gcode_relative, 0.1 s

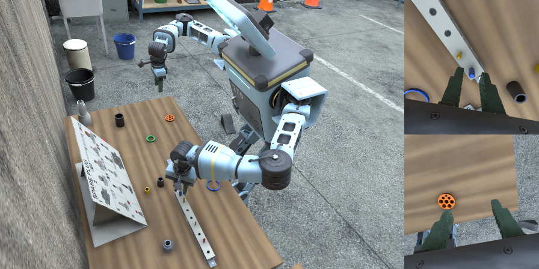R 407 -347 166, 0 0 -100, -1 -100 0, 58. L 516 248 73, 1 0 -100, 72 -70 1, 25. Base. Camera 777 828 954, -37 -64 -67, -90 42 8

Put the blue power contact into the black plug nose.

T2 G91 G1 X0.5 Y-0.4 Z-2.6
